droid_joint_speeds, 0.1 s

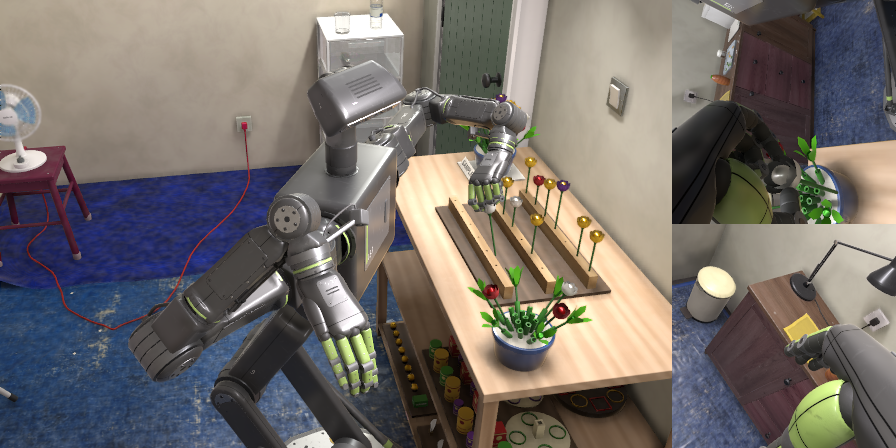R joints 92 113 -33 129 -82 112 -132, 199 -460 434, -1 -1 -100, 82 -57 0, 96, tips 15 -12 123, 21 106 124, 4 106 125, -13 107 122, -28 104 102. L joints 120 93 -105 126 136 -79 -89, 287 265 291, 29 -21 -93, 47 88 -5, 15, tips 17 -24 106, 17 -66 108, 6 -44 72, -10 -40 64, -22 -40 58. Torso joints 450. Base. Camera 472 -1177 1149, -31 79 -53, 93 36 -2

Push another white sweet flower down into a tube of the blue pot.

[0.00, 0.00, 0.00, 0.00, 0.00, 0.00, 0.00, 0.00, 0.000, 0.000, 0.000, 0.000, 0.000, 0.000, 0.000, 0.000, 0.000, 0.000, 0.000, 0.000, 0.000, 0.000, 0.000, -0.22, -0.64, -0.06, 0.10, -0.18, 0.45, -0.39, 0.87, 0.000, 0.000, 0.000, 0.000, 0.000, 0.000, 0.000, 0.000, 0.000, 0.000, 0.000, -0.010, 0.005, 0.001, -0.014, 0.000, 0.000, 0.000, 0.00]
